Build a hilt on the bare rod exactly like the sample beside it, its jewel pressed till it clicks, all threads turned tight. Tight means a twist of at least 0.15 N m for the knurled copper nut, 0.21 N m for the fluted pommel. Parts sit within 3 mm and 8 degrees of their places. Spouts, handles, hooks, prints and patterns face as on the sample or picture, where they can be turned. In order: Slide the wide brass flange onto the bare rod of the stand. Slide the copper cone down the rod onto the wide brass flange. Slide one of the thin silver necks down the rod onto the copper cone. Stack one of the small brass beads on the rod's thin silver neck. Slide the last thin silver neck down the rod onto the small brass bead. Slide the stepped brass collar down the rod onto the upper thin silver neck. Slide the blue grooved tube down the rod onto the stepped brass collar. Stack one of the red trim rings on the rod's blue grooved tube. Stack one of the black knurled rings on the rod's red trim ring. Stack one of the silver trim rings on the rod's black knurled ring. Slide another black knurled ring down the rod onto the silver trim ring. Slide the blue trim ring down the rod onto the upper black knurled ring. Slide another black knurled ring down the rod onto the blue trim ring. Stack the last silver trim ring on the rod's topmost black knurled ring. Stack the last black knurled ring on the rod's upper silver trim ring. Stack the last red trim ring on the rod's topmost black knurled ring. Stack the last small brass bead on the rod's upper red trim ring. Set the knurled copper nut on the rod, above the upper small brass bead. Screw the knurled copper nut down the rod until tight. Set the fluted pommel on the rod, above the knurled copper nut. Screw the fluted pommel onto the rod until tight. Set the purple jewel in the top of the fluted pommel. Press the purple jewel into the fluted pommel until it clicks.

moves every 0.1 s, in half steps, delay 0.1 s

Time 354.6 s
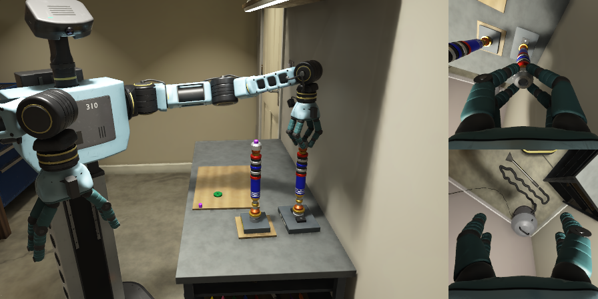C522 R425590373500600500575500566112t519434631i519566631m481566631r481434631e350544383 L557594493500600500596500528009t519512630i519487631m481486630r481514630e494559533

L494498501500640500500
L494498499500640498500
L496498501500640498500
L496496501500640498500
L494496501500634498500
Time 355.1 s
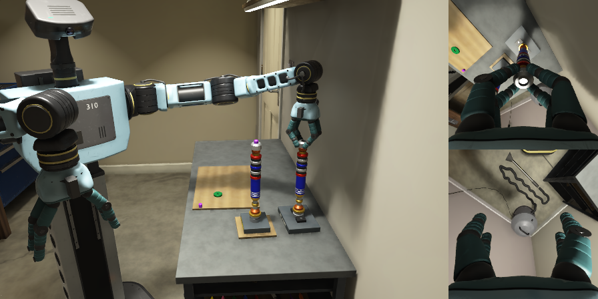C522 R426590373500600500575500567112t519434631i519566631m481566631r481434631e350544383 L557594493500600500574500433009t519512630i519487631m481487630r481514630e494559533

L494498501500624500500
L494498501500602500500
L494496501500578500500
L494496501500548500500
hold
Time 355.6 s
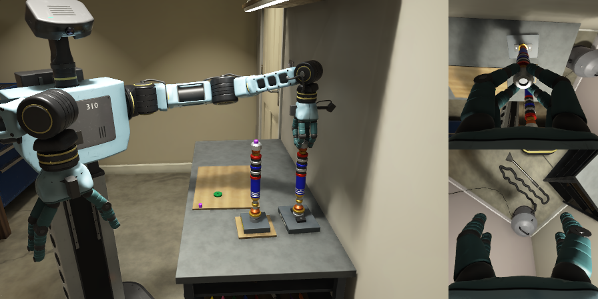C522 R426590373500600500575500566112t519434631i519566631m481566631r481434631e350544383 L557594493500600500501500400009t519512630i519487631m481487630r481514630e494558533

hold
hold
hold
L494496499500500498500t500494497i500510496m500509496r500490496
Lt500490496i500515493m500515494r500485494
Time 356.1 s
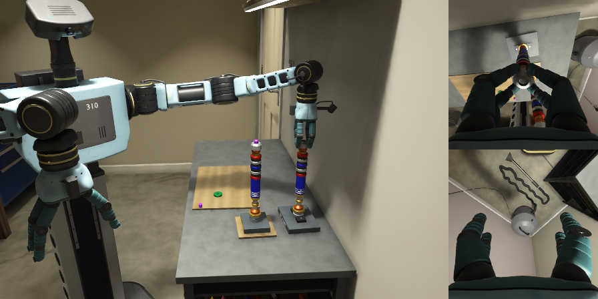C522 R426590373500600500575500566112t519434631i519566631m481566631r481434631e350544383 L557594493500600500490500401009t519512630i519487631m481487630r481514630e494558533

Li500516493m500515493r500484493
Li500516493
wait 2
L494500501500514500500
L494506501500530500500
L494510501500544500500
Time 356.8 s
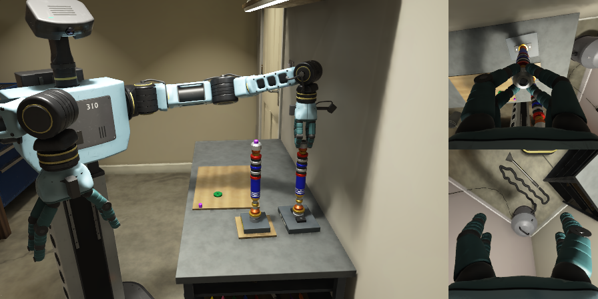C522 R426590373500600500575500567112t519434631i519566631m481566631r481434631e350544383 L557594493500600500488500401007t519511630i519488630m481488630r481513630e494558534

L494514501500548500500
L494514501500550500500
L496514501500546500500
L496514501502534500500
hold
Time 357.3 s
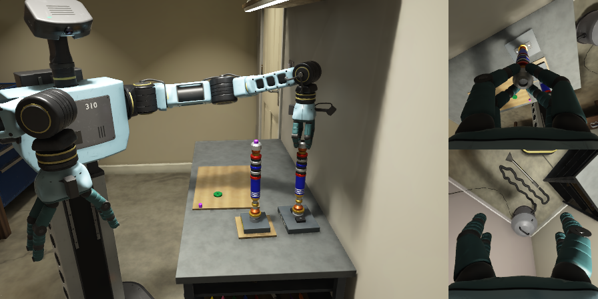C522 R425590373500600500575500566112t519434631i519566631m481566631r481434631e350544383 L556595493501600499457500410006t520510630i519488630m481488629r481512629e494559534

hold
hold
hold
L498512500500516502500
L498512500500532502500
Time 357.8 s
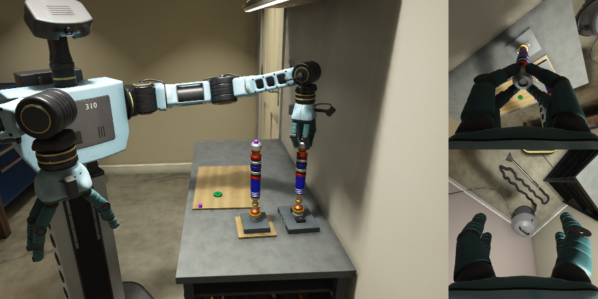C522 R425590373500600500575500566112t519434631i519566631m481566631r481434631e350545383 L556595493501600500450500413006t520510630i519488630m481488629r481512629e494559534

L498512500500544502500
L498514502500548500500
L498514502500550500500
L498512502502548500500
L498512500502534502500
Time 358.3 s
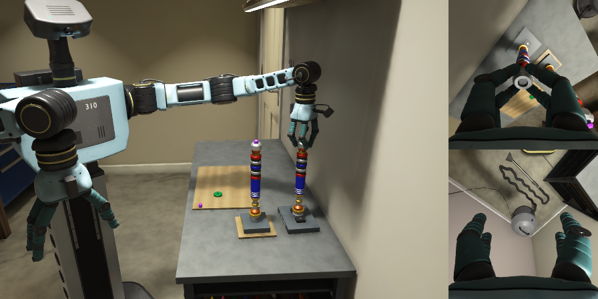C522 R425590373500600500575500566112t519434631i519566631m481566631r481434631e350545383 L556595493501600499428500431006t520510630i519488630m481488629r481512629e494559534

hold
hold
hold
hold
L498512502500516500500
